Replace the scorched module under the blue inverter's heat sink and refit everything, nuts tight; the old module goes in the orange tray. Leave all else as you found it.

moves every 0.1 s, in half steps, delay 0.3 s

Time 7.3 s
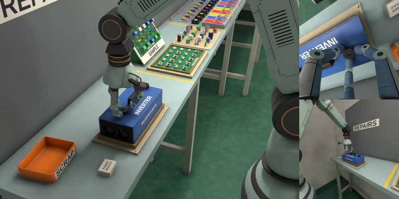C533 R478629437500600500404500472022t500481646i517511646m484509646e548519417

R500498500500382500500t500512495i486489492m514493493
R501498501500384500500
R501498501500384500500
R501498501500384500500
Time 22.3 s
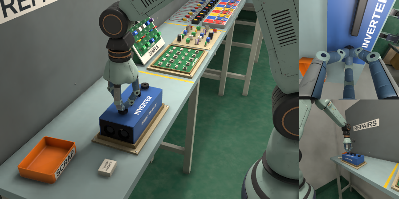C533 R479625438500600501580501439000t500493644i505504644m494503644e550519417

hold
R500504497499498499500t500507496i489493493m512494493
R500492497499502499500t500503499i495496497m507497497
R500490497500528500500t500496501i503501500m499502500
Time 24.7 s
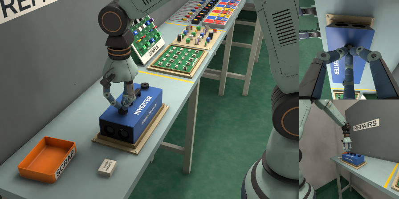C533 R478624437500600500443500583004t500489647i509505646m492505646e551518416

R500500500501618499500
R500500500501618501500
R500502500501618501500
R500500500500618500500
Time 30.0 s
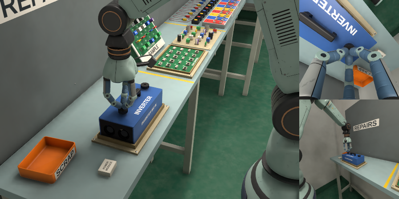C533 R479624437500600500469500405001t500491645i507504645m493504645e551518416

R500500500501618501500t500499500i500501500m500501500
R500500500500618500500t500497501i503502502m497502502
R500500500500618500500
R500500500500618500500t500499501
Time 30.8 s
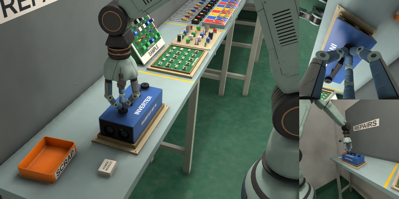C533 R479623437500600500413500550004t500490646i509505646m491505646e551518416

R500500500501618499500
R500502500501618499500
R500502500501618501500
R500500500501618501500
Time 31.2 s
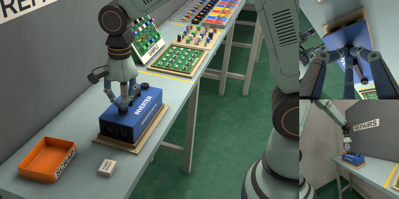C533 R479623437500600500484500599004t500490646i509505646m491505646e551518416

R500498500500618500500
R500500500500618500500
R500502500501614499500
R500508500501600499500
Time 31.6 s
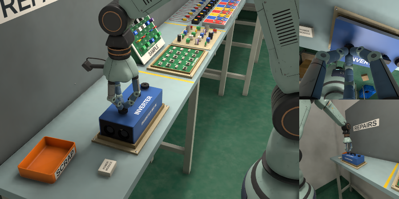C533 R479623437500600500567500575004t500490646i509505646m491505646e551518416

R500514500500572500500
R500518500500512500500
R501520501500456500500
R500520500500414500500
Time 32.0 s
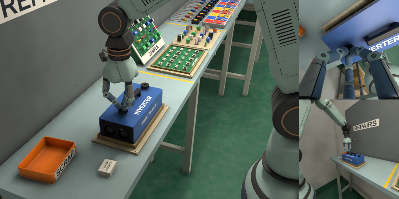C533 R478625437500600500600500506004t500490646i509505646m491505646e551518417

R500520500500390497500t500502500i497498499m503499499
R501520501500382497500t500506497i492495495m509495495
R501520501499380499500t500511494i486491491m515492491
R504520501499380499500
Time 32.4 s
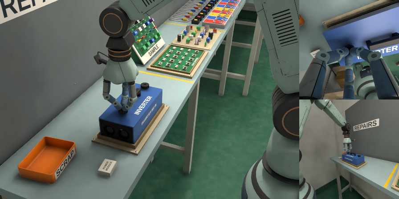C533 R478625437499600500591501542004t500491646i508505646m491505646e550518417

R504518501501378499500
R503516503501378499500
R503516503500378497500
R503516503500380497500
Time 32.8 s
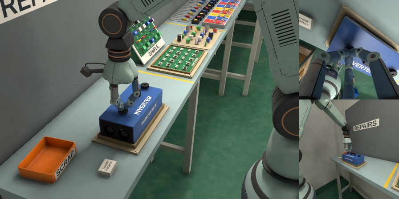C533 R478625437499600500525501597000t500493644i505504644m493503644e550519417

R502516504500378500500
R502516504500378500500
R500516506501380499500
R499516504501380499500
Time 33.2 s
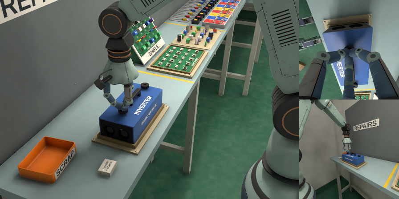C533 R478625437500600500440500580000t500493644i505504644m493503644e550519417

R499516504500380500500
R499516504500378500500
R497516503500378500500
R496516502500378500500
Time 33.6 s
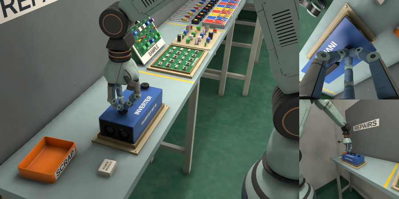C533 R479625437500600500400500505000t500493644i505504644m493503644e550519417

R496516502500380500500
R496516502500380500500
R494516500499378499500
R496516499499378499500
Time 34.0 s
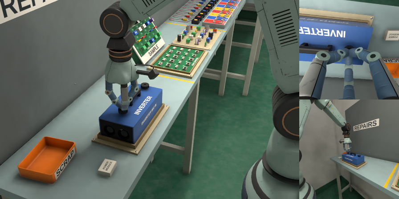C533 R479625437500600500434500425000t500493644i505504644m494503644e550519417

R496516499497378500500
R497516497497380500500
R497516497500384500500
R498516496500400500500
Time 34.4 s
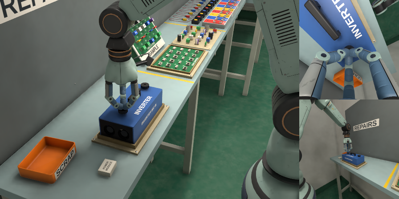C533 R479625438500600500517500401000t500493644i505504644m494503644e550519417

R498516496499422499500
R500516497499454499500
R500516497499482499500
hold
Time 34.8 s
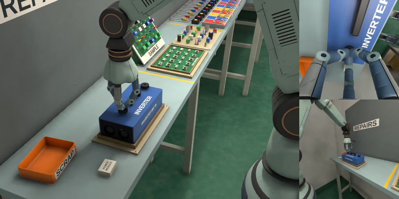C533 R479625438499600501581501441000t500493644i505504644m494503644e550519417

hold
R500504497
R500492497499502499500t500504498i493495495m508496495
R500490497500524500500t500489501i508504500m493505500
R501492499500552500500t500481502i517509502m484510502
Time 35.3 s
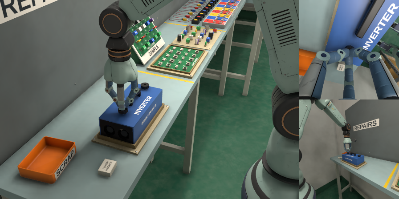C533 R478625438499600501588501453000t500494644i505504644m494503644e550519417

R500494500500578500500t500482502i517510502m484510502
R499496501500598500500i513507503
R500500500500604500500
R500502500500606500500
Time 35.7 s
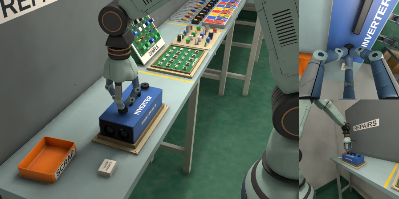C533 R479623437500600500577500436011t500485645i510506644m489506644e551518416

R500500500501606499500t500499500
R500498500501606499500
R500500500500606500500
R500502500500606500500
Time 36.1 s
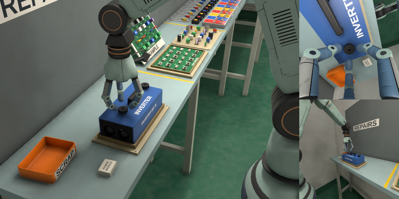C533 R479623437500600500512500401037t500474646i523513647m477513646e551518416

R500502500500606500500
R500498500500606500500
R500500500500608500500
R500502500501604499500
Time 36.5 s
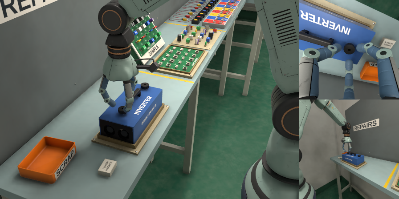C533 R479623438500600500437500422038t500473646i523513647m477513646e551518416

R500502500501588499500
R500500500500568500500
R500508500500540500500
R500518500
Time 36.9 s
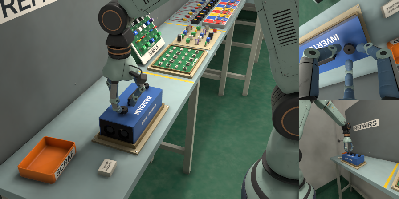C533 R479623437500600500401500490038t500473646i523513647m477513646e551518416

R500520500
R500518500t500506500i495497499m504498500
R500510500t500510500m508495500
R500504500t500505500
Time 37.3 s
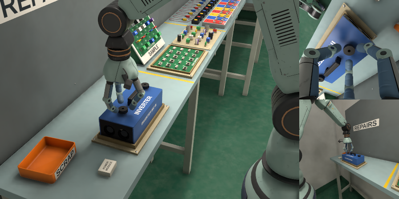C533 R479625437500600500403500523038t500473646i523513647m477513646e550519417

Rt500505500i496498500m504498500
Rt500499500i496498500m500501500
Rt500502499i498499499m503499499
Rt500507497i493496496m509495496
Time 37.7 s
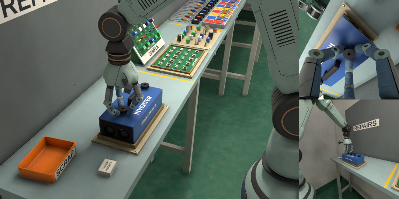C533 R479627437501600500403501522026t500479647i519511646m482510646e549519417

Rt500511495i490494494m513492493
Rt500510496m512493494
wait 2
R500498500500470500500
R500498500500438500500
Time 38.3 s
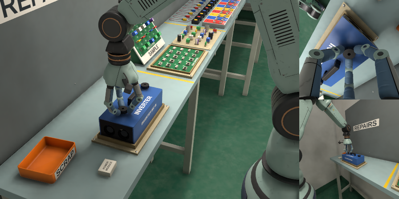C533 R479628437500600500403500522023t500480646i517510646m484509646e549519417

R500498500499412501500
R500498500499394501500
R500498500500386500500i489494495m511492494
R500500500500384500500t500510495i488494494m513491493
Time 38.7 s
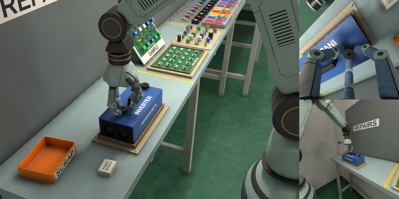C533 R479627437500600500400500492023t500481646i517510646m484509646e549519417

R500500500500384500500t500512495i486493493m514490492
R500498500500384500500i485492493m515490492
R500498500500384500500t500512495
R500498500499384499500
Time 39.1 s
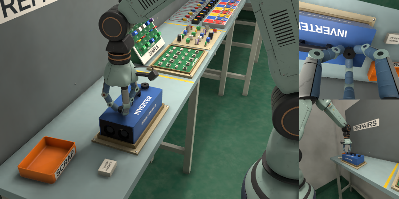C533 R478627438500600500441500420022t500481646i517510646m484509646e549519417

R500500500499384499500
R500500500499386501500
R500498500499404501500
R500498500500426500500
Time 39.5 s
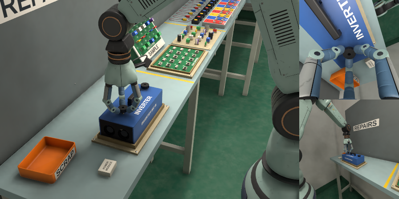C533 R479627437501600500524500403022t500481646i517509646m484509646e549519417

R500500500500458500500
hold
Rt500510496i488494494m512491494
Rt500508496i490495495m510492495
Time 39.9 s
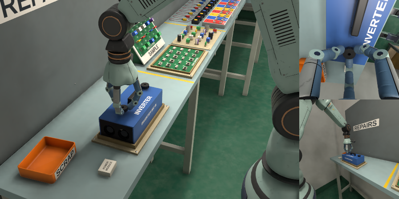C533 R478627437500600500577500437022t500481646i517509646m484509646e549519417

R500498500
R500484500
R502466504500504500500
R514454523500520500500
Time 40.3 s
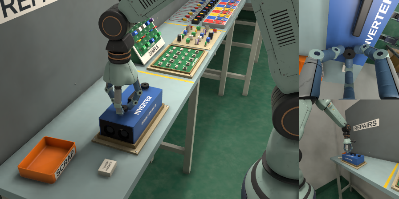C533 R479627437500600500579500439023t500481646i517510646m483509646e550519417

R528452547500540500500
R542470567500560500500
R549490580501572499500t500509496i490495495m512493494
R552500585501578499500t500511496i488494494m513492493
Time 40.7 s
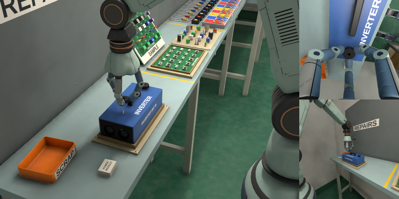C533 R481619441500600500572500430023t500480646i517510646m483509646e553518416

R552500585501578499500t500512495i487493493m515491492
R554500586501578499500i486492492m515490491
R554500586501578499500
R552500585501576499500t500512495i486492493
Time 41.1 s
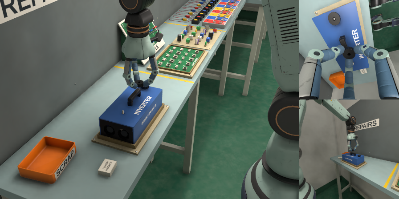C533 R491616458500600500526500403022t500481646i517510646m484509646e558516417

R553502588501578499500
R554502586501578499500
R552500585501576499500
R552500585501576499500
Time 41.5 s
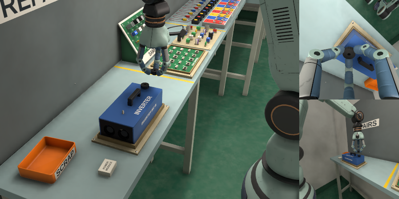C533 R503616477500600499467499406022t500481646i517509645m484509646e558516421

R552502585501578499500
R551510584501576499500
R549522580501572499500
R539550562501556499500
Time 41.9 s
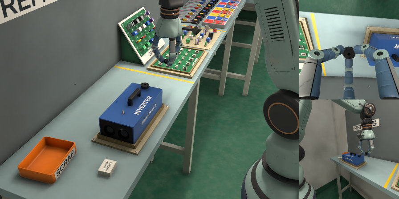C533 R515616496500600499420499440022t500480646i517509645m484509646e557518428

R526576540501536499500
R511592518501518499500
R503594506
R500582500
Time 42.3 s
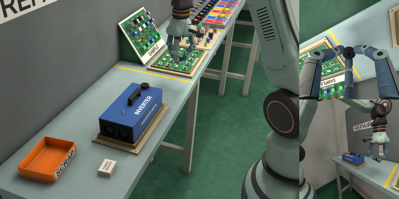C533 R524624511500600499401500483022t500480646i517509645m484509646e556523439

R500564497
R500546497
R500530500t500508497i491496496m509494496
R500514500t500503499i497498499m503498499
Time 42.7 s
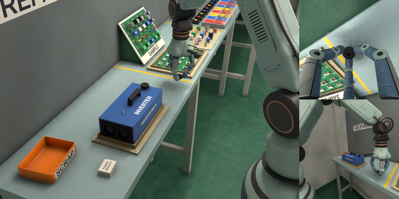C533 R525643513500600499401500488022t500480646i517509645m484509646e552529448

Rt500499500i501500500m499500500
Rt500497500i503501500m497501500
Rt500496500i504502500m496502500
hold
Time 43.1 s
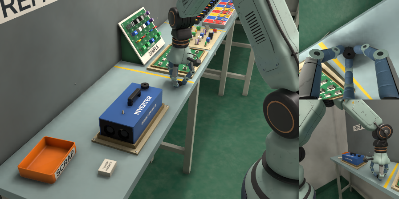C533 R525649513500600500401500488024t500480647i518510646m483509646e550531451

Rt500497500i501501500m497502500
Ri501501500m498502500
hold
R500498500i501501501
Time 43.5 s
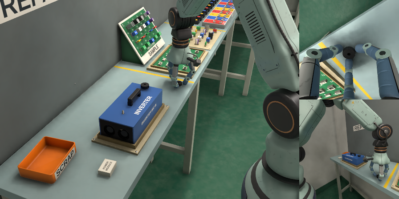C533 R525649513500600500401500488032t500475647i521511646m479511646e550531451

R500496500
R500496500
Ri500501500
hold
hold
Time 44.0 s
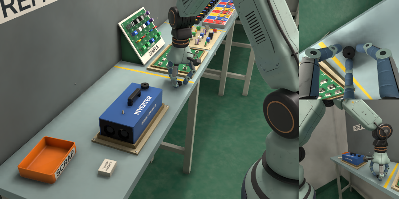C533 R525648513500600500401500488035t500474647i522512647m478512646e550531450

R500482500
R500460500
R500436500
R499416499500504500500
R493406493500522500500
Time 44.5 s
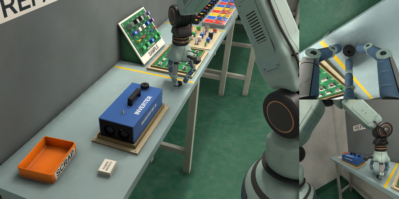C533 R525645513500600500401500488035t500474647i522513647m478512646e551530450

R485410484500544500500t500499500i501500500m499501500
R477432471500572500500
R471456463500594500500t500499500
R468476461500602500500
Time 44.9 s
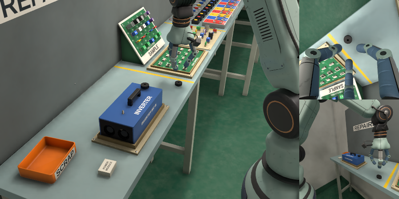C533 R524627511500600500400500500035t500474647i522513647m478512646e554525442

R467488459499604499500
R467494459499606499500
R468498461500606500500
R468500461500606500500
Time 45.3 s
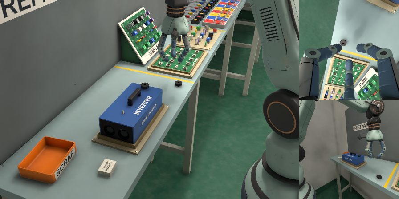C533 R518618503500600501423500564037t500473647i523513647m477513646e556521434

R467500459500604500500
R467500459500604500500
R468500461500606500500
R468500461500606500500
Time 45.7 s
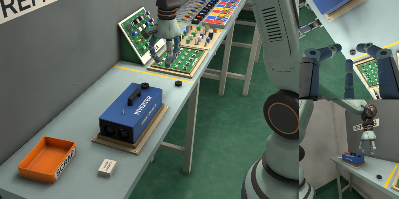C533 R511618494500600500491500600037t500473647i523513647m477513646e555520430

R467500459501606501500
R467500459501606501500
R468500461500604500500
R468500461500604500500
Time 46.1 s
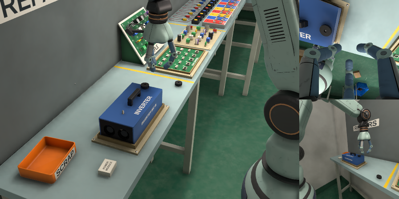C533 R503618486500600500565500576037t500473647i523513647m477513646e555519427

R471500463500596500500
R479500473500574500500
R486500482500548500500
R492500490500524500500
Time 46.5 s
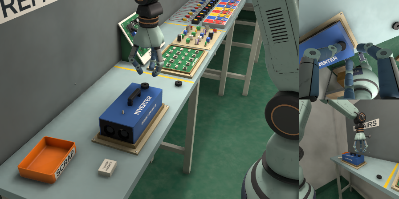C533 R496618477500600500600500509037t500473647i523513647m477513646e554518424

hold
hold
hold
R501514501
